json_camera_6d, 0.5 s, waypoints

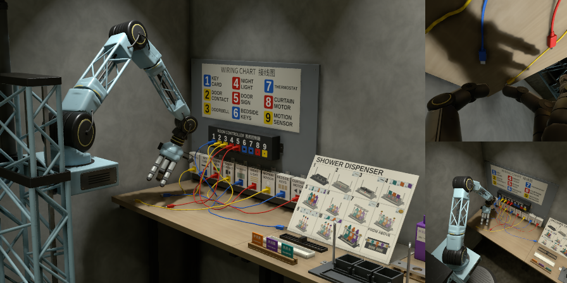R -235 167 2429, -43 90 9, -5 8 -100, 23, tips 0 -25 158, 30 125 157, 0 22 160, -30 125 157. Base. Camera 700, 0 -98 -18
{"arm": {"position": [-0.235, 0.167, 2.429], "rotation": [0.900, 0.435, -0.011, -0.051, 0.080, -0.995], "gripper": 0.023, "thumb": [0.000, -0.025, 0.158], "index": [0.030, 0.125, 0.157], "middle": [0.000, 0.022, 0.160], "ring": [-0.030, 0.125, 0.157]}, "base": [0.000, 0.000, 0.000]}

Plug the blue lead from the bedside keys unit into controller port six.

{"arm": {"position": [-0.197, 0.210, 2.464], "rotation": [0.887, 0.453, -0.091, -0.143, 0.082, -0.986], "gripper": 0.023, "thumb": [0.000, -0.024, 0.158], "index": [0.030, 0.125, 0.156], "middle": [0.000, 0.022, 0.160], "ring": [-0.030, 0.125, 0.157]}, "base": [0.000, 0.000, 0.000]}
